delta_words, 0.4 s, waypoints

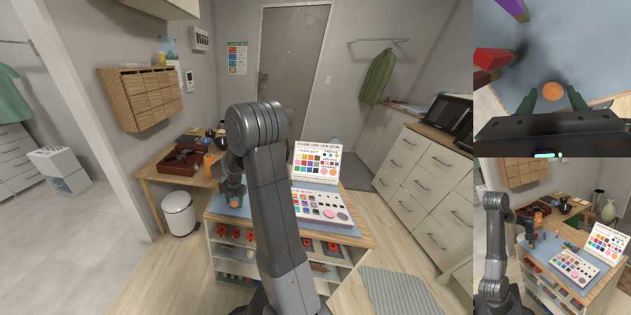R -11 606 552, 0 100 0, 90 0 -44, 60. Base. Camera 639, 0 52 85, 100 0 0

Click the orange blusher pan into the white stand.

R down 1 tipaway 0 close 40 B500500500
